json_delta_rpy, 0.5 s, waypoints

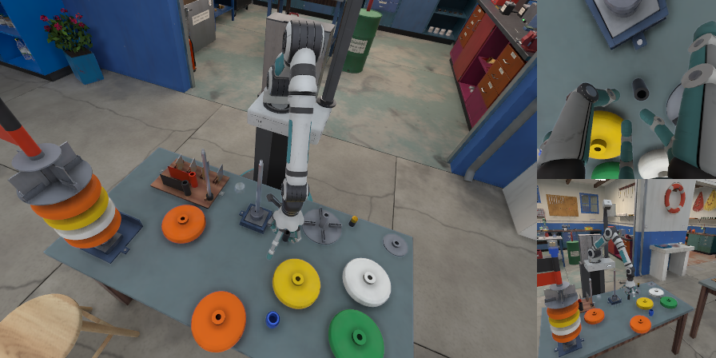R 517 217 90, 0 1 -100, -16 99 1, 44, tips 0 -30 146, 114 -37 128, 18 24 147, -18 25 147, -112 -37 129. Base. Camera 1009 274 913, -65 -19 -74, -37 93 8

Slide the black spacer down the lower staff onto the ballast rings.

{"arm": {"position": {"x": -25.3, "y": 4.7, "z": -1.6}, "rotation": {"roll": 0.1, "pitch": 0.2, "yaw": -0.3}, "thumb": {"thumb_x": 0.0, "thumb_y": -0.5, "thumb_z": 0.4}, "index": {"index_x": -1.2, "index_y": 0.5, "index_z": 0.5}, "middle": {"middle_x": -0.3, "middle_y": -0.3, "middle_z": -0.8}, "ring": {"ring_x": -0.2, "ring_y": 0.8, "ring_z": -0.8}, "little": {"little_x": -1.0, "little_y": 0.0, "little_z": 0.0}}, "base": {"forward": -0.6, "left": 0.3, "turn_left": 0.0}}
